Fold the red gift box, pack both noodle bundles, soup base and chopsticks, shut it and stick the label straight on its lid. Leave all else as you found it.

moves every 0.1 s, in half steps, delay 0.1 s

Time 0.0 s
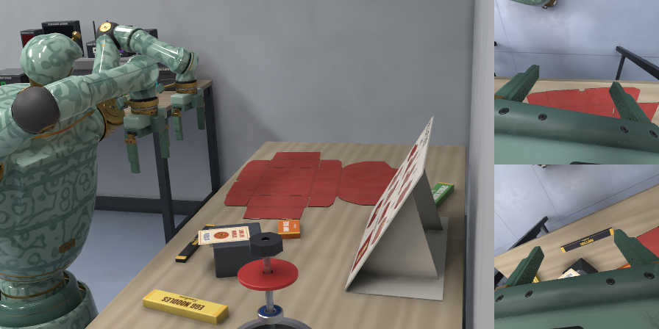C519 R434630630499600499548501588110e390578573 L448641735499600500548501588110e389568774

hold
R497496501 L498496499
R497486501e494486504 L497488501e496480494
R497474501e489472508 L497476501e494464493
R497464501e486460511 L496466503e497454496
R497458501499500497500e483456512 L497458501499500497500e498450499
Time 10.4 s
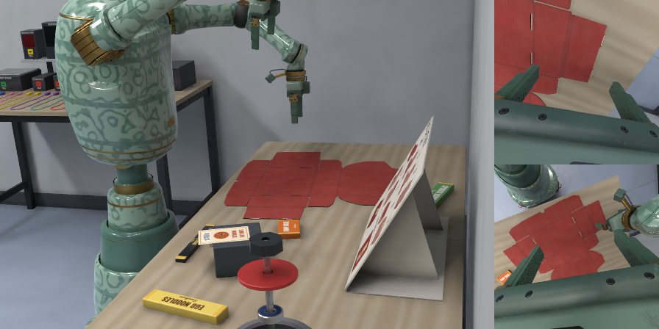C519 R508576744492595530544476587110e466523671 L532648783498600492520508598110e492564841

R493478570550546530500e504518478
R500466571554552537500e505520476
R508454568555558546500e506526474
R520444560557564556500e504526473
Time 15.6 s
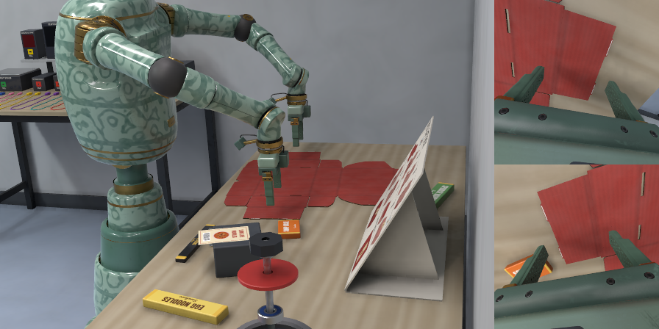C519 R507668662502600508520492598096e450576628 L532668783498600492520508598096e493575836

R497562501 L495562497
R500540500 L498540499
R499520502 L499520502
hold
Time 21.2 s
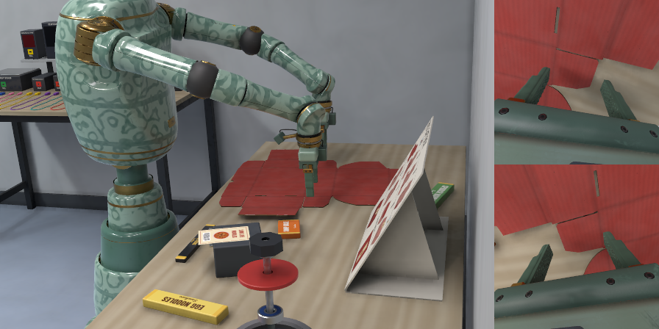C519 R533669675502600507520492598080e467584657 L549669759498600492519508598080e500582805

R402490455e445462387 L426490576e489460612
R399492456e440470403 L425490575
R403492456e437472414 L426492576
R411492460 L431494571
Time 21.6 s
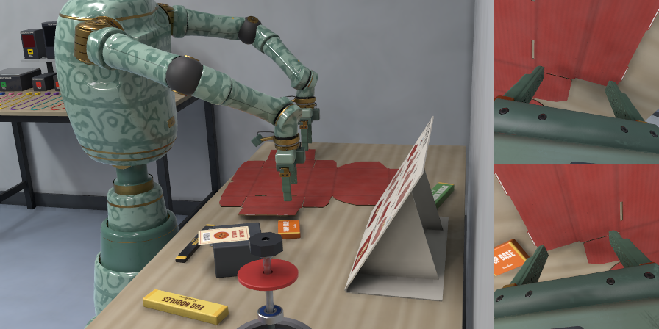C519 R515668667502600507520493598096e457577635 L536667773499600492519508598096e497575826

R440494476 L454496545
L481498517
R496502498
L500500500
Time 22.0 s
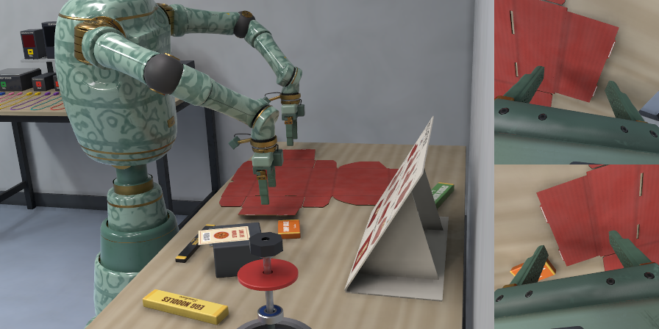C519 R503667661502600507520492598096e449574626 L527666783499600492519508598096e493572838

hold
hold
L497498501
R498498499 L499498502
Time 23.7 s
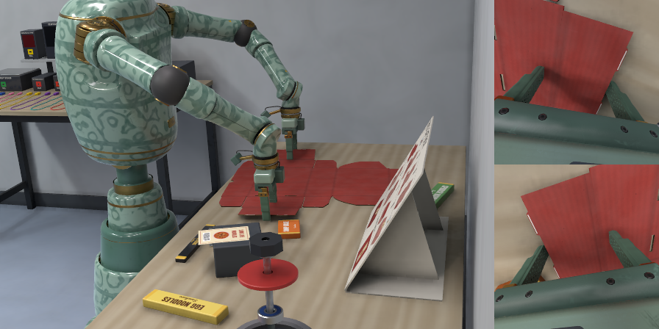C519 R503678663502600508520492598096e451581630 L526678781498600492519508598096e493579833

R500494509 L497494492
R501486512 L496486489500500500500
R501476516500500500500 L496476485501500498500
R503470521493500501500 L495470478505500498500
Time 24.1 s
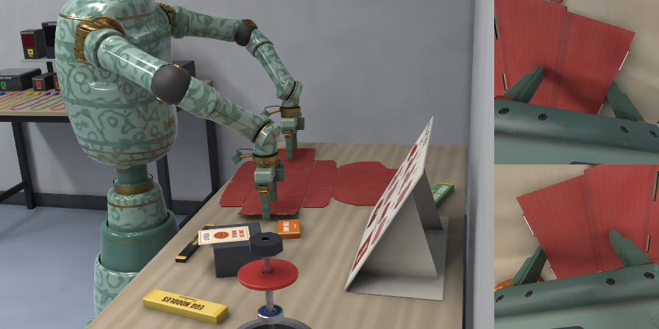C519 R504677664501600506520493598097e451580630 L526676780499600494519506598097e494579833

R504472529488500503500 L495470473512500499500
R504476533488500503500 L492474470512500499500
R502482534493500501500 L490480469510500498500
R484490534497500501500 L475488477504500500500e509484482
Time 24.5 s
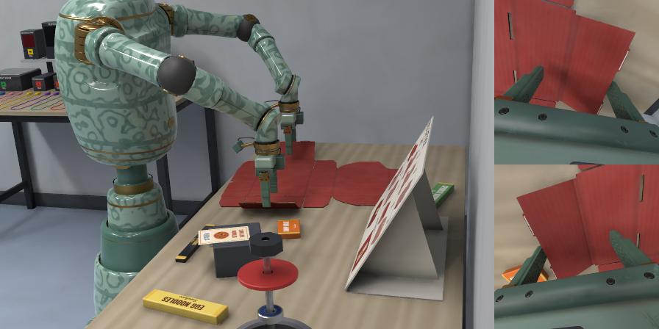C519 R504671667500600496520504598097e456576633 L525670777501600503519497598097e497574829

R464494529 L457496493502500501500
R447496528500500500500 L441496507
R436498527e491488487 L433498515
R439498526 L439498513500500500500
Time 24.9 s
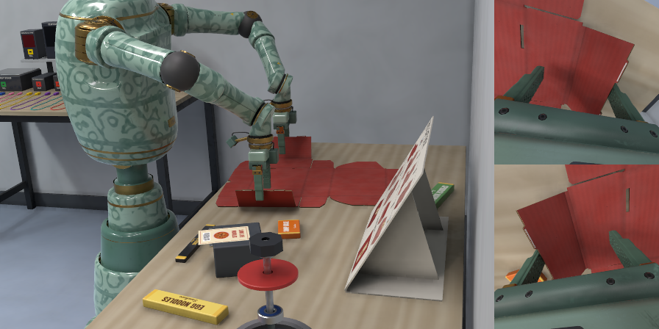C519 R498669673499600494519506598096e456574633 L518668776501600507519493598096e497571828

R450498521 L450498512
R471500510 L471498506
R488504501502500501500 L488502506497500501500
R496514485509500500500 L500514518490500502500
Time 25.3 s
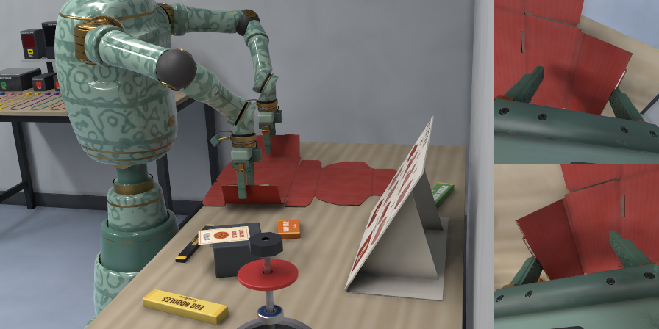C519 R488669677500600494519506598096e454572631 L508668778502600507519493598096e496570832

R494522471517500497500 L505524531483500503500
R492508461518500495500 L506510538480500504500
R490488460515500496500 L505488540483500503500
R494472466510500498500 L503474535490500502500
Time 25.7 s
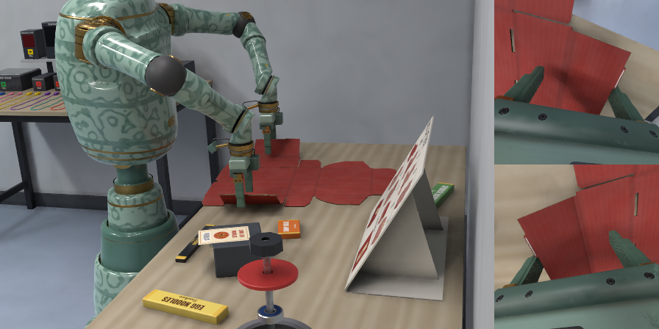C519 R487672671501600503519497598096e447574625 L509671784499600497519504598096e491573841

R500468478503500499484 L509470522497500501484
R529480499500500500500 L529480490
R562498518 L550496455
R578506531 L561506441
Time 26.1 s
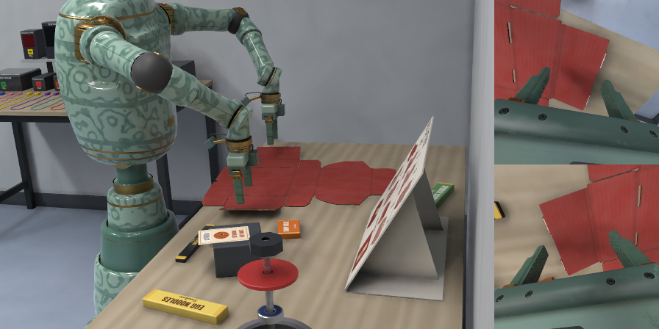C519 R488667667502600507519492598096e443572621 L512666787499600492519508598080e488570846

R581506534 L564506440
R578504532 L562504439
R578504531501500498500 L560504438
R580504532 L560506440e522514426
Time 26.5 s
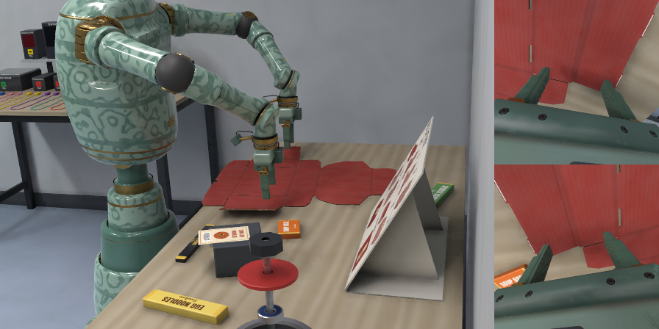C519 R506668674501600507519493598080e455575632 L525667774498600493519508598080e496573831

R575504529 L558504443e519514427
R547502518 L536502466e511510454
L512500488
hold
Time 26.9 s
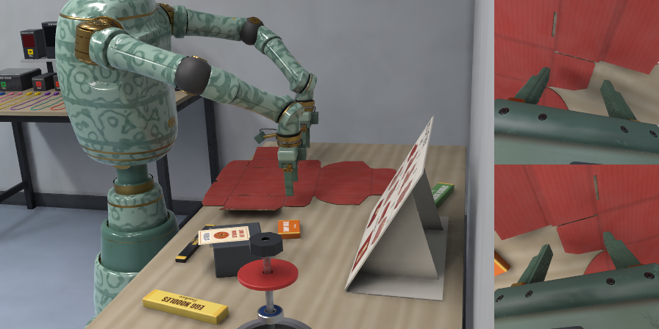C519 R520669679501600508519492598080e463579644 L536669763498600493519508598080e500576817

hold
hold
hold
R500500500 L499500502
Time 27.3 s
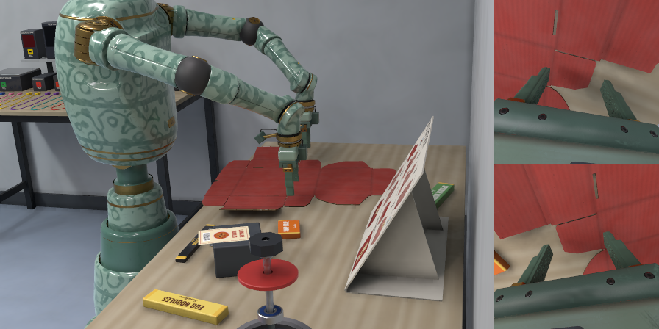C519 R520669679502600508519492598080e463579644 L536668763498600493519508598080e500576817

hold
hold
L500500500
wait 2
R504530497 L503530495
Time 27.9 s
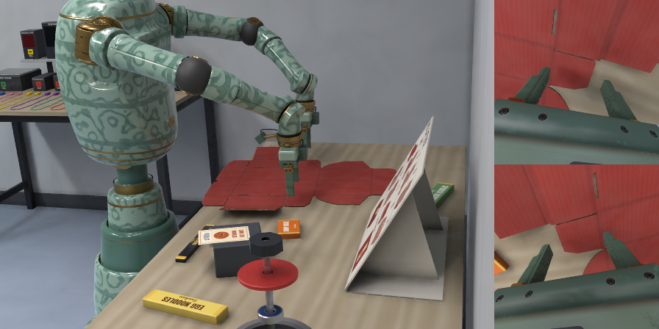C519 R520669679502600508519492598080e463579645 L536669763498600493519508598080e500576817

R505556494500502500500 L507556490
R504556497e504532529 L506554492
R502534501 L503534495
R499514506 L498514495
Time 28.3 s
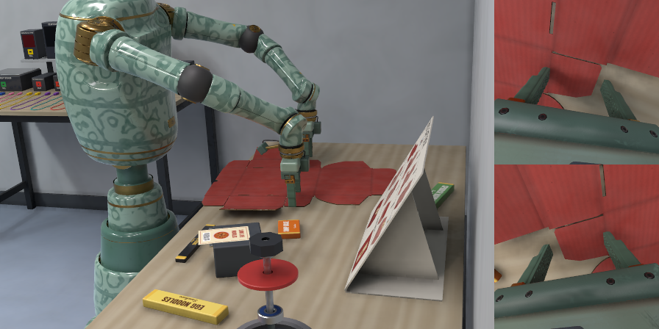C519 R521678678502600508520492598080e463585649 L537677762498600493519508598080e499583812

R500506509 L497506492
R499506515 L495506487
R501504521 L493504481
R502500519 L493498481
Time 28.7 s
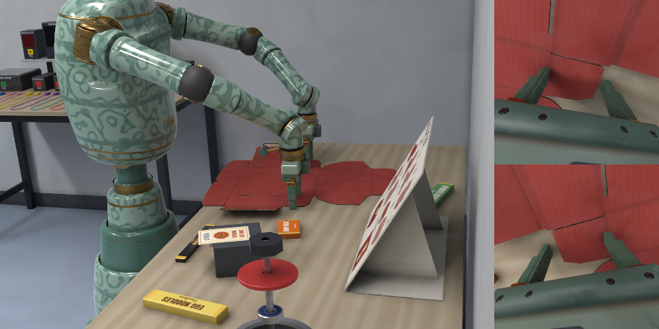C519 R521679679502600506520494598081e464586651 L538679761499600494519506598081e499584810

R501492512 L497492488
R498482508 L500480496496500500500
R499472511 L496470494
R500464513 L494464488
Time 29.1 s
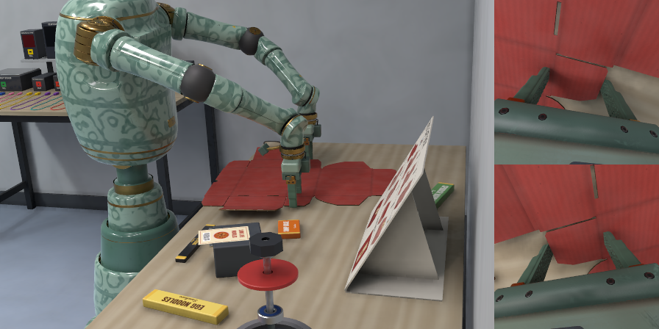C519 R522678681502600507520493598080e464585651 L537677759499600493520507598081e499583810

R502460519 L495462482
R504460524 L494460475
R503462526 L493462472
R499468511510500498500 L496470489490500502500
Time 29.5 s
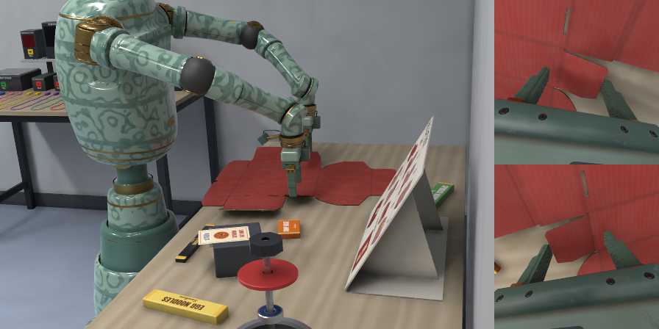C519 R522670683502600506520494598081e465580649 L537669757499600494519507598081e500578811

R495480487517500497500 L500482513483500503500
R495506469522500495500 L505508531476500504500
R492532470527500495500 L505532531473500505500
R495548482525500494500 L502546519475500506500
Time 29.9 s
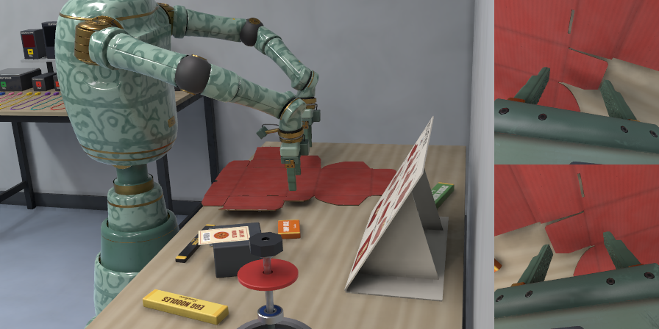C519 R522667681504599516520484597080e462579643 L537666759497599483519517597080e499578818

R501542498520500496500 L499542502480500504500
R504508515512500497500 L496508485488500501500e498508499
R504470529 L495470473
R506448534 L492450465
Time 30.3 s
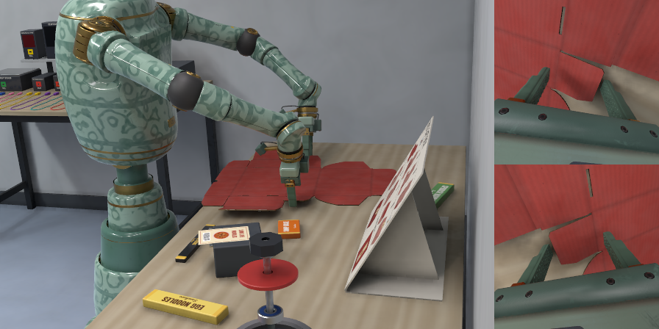C519 R522674681506595530519469593080e458587641 L537674760494595470519531593080e496585821

R504448542e518464504 L490450460
R508458548 L489458453
R508470553500500500475 L489468448500500500475
R509492555 L487492443
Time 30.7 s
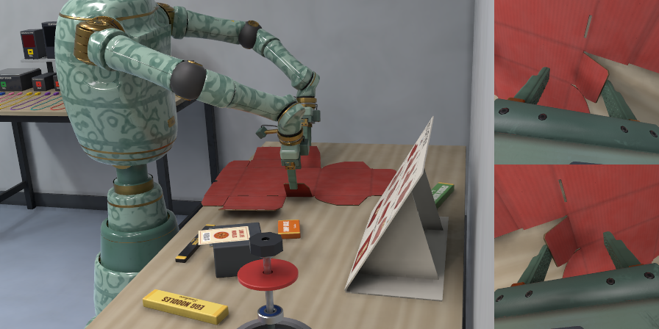C519 R523664689507595530519469593080e461581642 L536664752494595470519531593080e498579820

R509514555500500500460 L489514444500500500460
R510532553 L490532447
R511542547 L491540454
R506552534500500500500 L491550467
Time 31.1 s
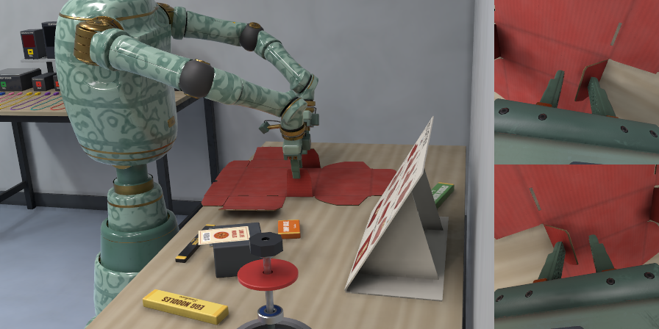C519 R525666700507595530519469593038e465583650 L533665740494595470519531593039e499581810

R504554520 L494554480
R502536510 L498536490
R499508502 L500510500
R497478492 L502478510
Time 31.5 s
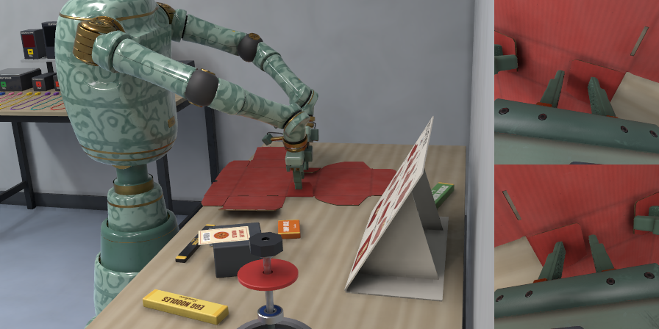C519 R527676705506595530519469593038e466590659 L532675735494595470519531593038e498588803

R494456480498500499500 L504456520e511462528
R492442465488500501500 L506442534510500498500e516446527
R489440457478500505500 L506440543521500497500
R488440455474500508500e513434486 L507440545527500495500
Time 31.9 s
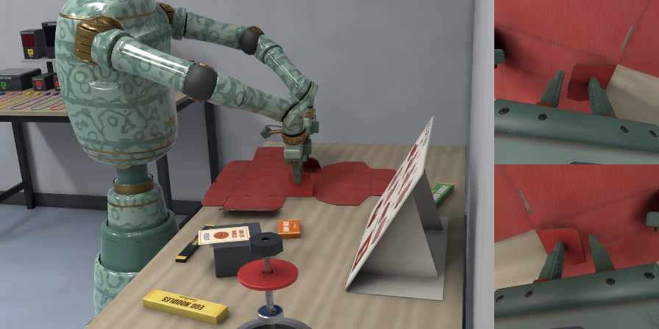C519 R526668701507596527519472594038e466584653 L533668739495596472519528594038e500581807

R484444459473496505540 L502444543528500493540
R452470475478472496540 L470472541521500488540
R415500493485446486540 L433504534514498485540
R395514501486432482525 L412520531509498482529
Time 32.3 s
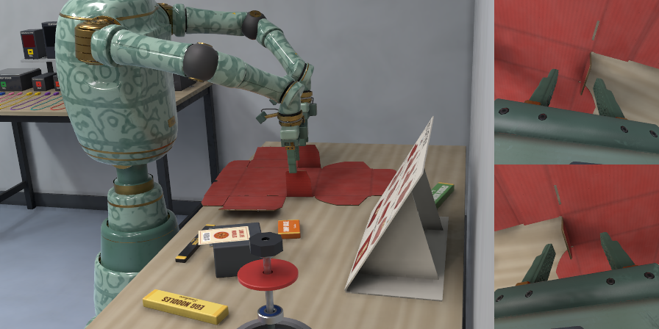C519 R521658693504599510512490599078e467571648 L532658748501599490520510598071e502569811

R394514505486430482500 L414526528507500481500
R396516510484430483500 L431546525506500483500
R399518521483430485500 L452562517505500489500
R411520542479432488500 L476544509503500495500
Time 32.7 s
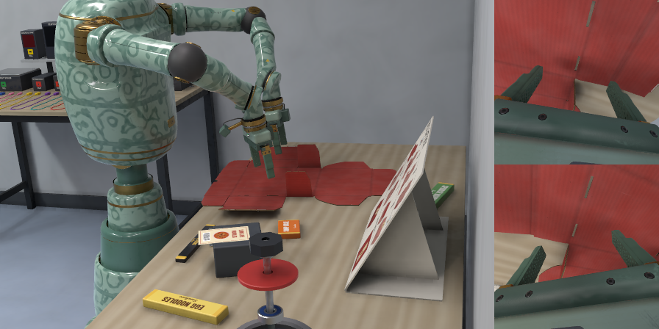C519 R499661694514599504461502592103e460570637 L515664754514599495520502598100e501568816

R423518563479432488500 L492514503
R432516578477432489500 L499500502
R436516583476434491500
R438516584476434491500e545518610
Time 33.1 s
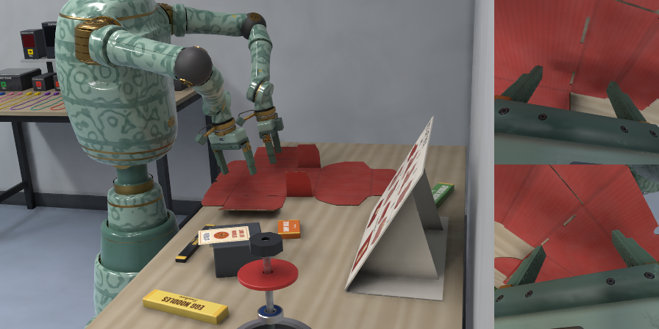C519 R482665706523597498422520560103e465574645 L512670755517598496520500598100e501572816

R443516579476438491500e537516613
R463510551483460494500e521512577
hold
hold
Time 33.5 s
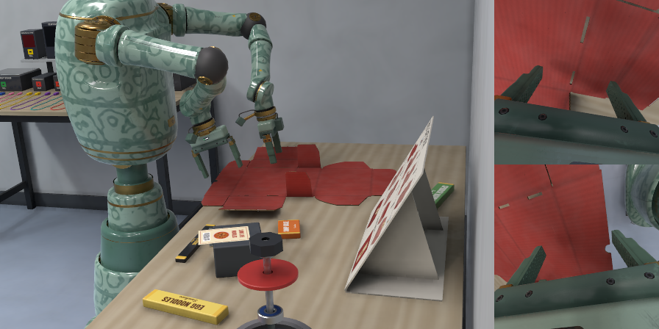C519 R471668722531595494407532519103e472577666 L512670756517599496520500598100e501572815

R499498497
hold
R499504502 L499504502
R505526504 L498524499
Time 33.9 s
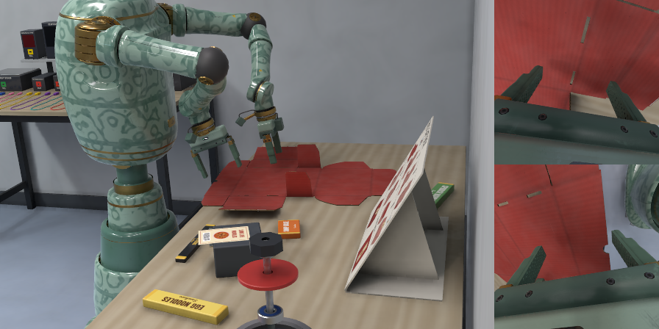C519 R471668722531595494407532519103e472577666 L512670755517599496520500598100e501572815

R508546506 L495544496e491546496
R509548504e486548498 L495544497e490546498
R506536501e481548484 L497532501e494530499
R511518496e487528485 L500520500
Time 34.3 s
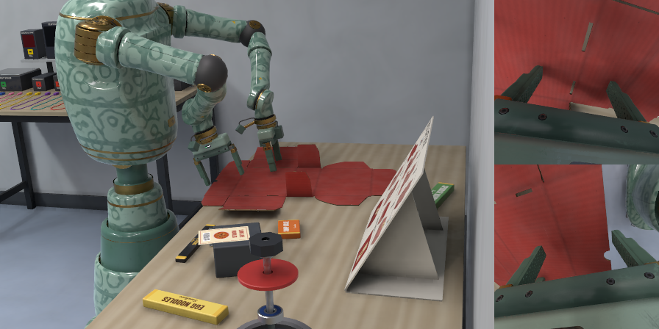C519 R472676723531595494407531519103e470584667 L511677755517599496520500598100e499579815

R518500495 L499520502
R521474497 L499522502
R520452496
R529440494
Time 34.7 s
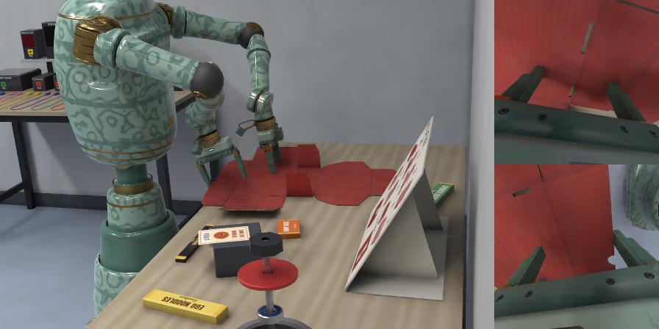C519 R474676722530595494407531519105e469586665 L511678755517598496520501598100e499580815

R538442494501502498500
R547446494 L497522501502502501500
R553456492501502498485
R556476489
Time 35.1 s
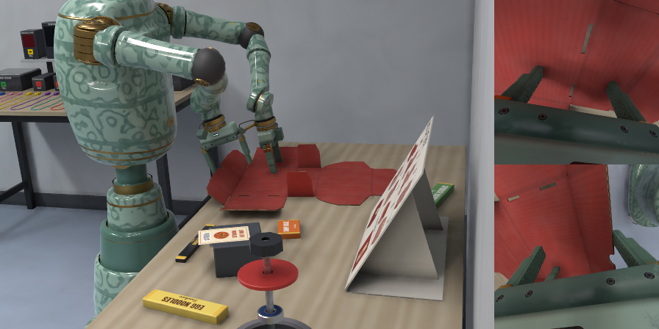C519 R480665721530595494407530519104e471576661 L511678755517598496519501598100e499580815

R557498487499502497469
R556520489
R554534488499500497488
R550544488
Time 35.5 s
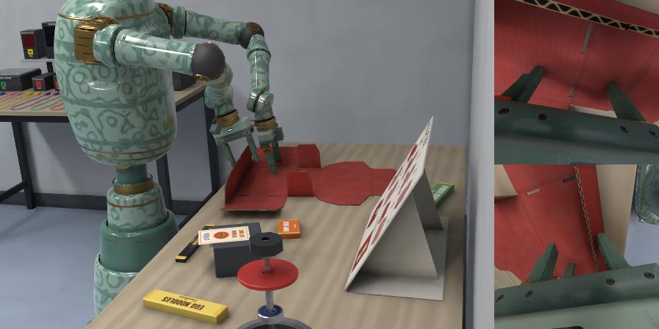C519 R490663719530595494407530519062e471574660 L511678755517598496519501598100e499580815

R543546489
R526534492
R513518495
R499498497500502500500
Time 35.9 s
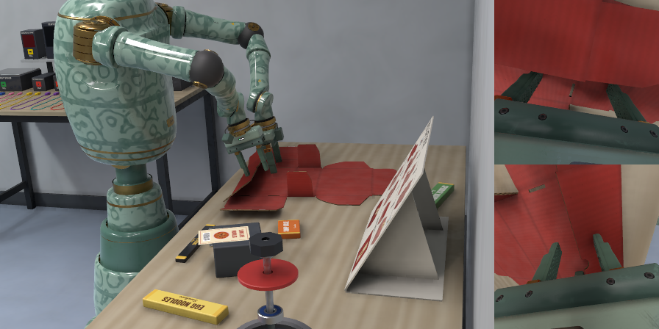C519 R497669718529595494407530519050e470579660 L511678755518598496519501598100e499580815

R484474501500502504500
R469456505502500510500
R463446509504500515510
R472442507503500517500
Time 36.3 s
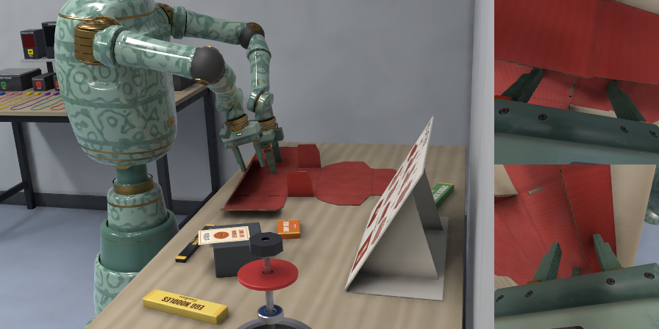C519 R493665718525597495405526520050e471575659 L511678755517598496519501598100e499580815

R492448498503500517540
R532472471
R568496446
R584508431
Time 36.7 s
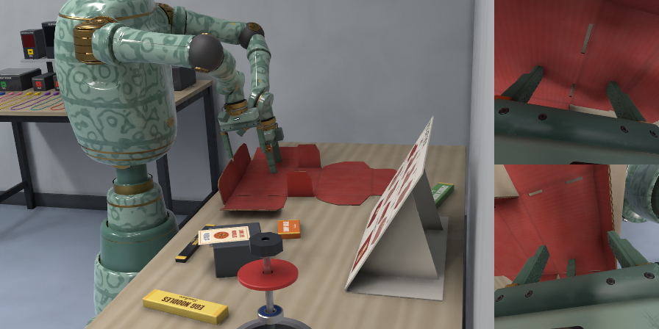C519 R492655717515599497403516520092e470568655 L511678755517598496519501598100e499580815

R586508430
R586510430e491506482
R586510430
R586510430499500497500
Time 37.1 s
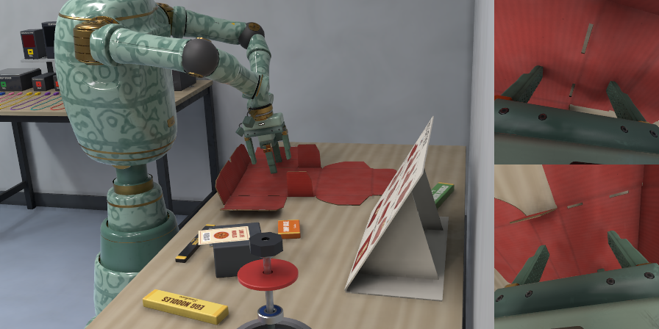C519 R510657702514599497403515520092e467569649 L511678755517598496519501598100e499580815

R580508434
R551506458
hold
hold
